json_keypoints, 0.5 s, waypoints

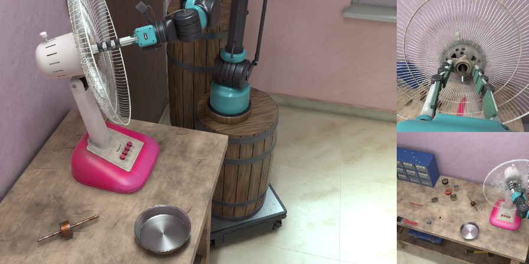R 478 -572 1299, -19 -96 -21, -84 27 -47, 49. Camera 1589 -673 1937, -71 25 -66, 33 94 1
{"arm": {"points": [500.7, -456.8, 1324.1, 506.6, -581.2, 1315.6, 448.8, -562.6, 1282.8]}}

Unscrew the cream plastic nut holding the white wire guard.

{"arm": {"points": [500.4, -456.6, 1323.1, 501.7, -573.6, 1283.3, 452.2, -570.2, 1315.9]}}
